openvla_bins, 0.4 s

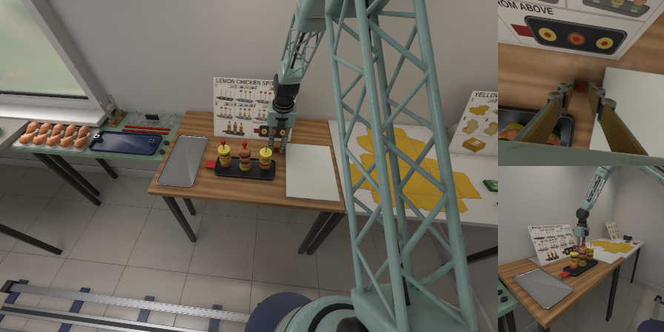R 142 -97 1046, 0 63 78, 99 8 -7, 34. Camera 786, 0 -63 -78

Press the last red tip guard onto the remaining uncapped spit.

128 128 128 127 128 128 15
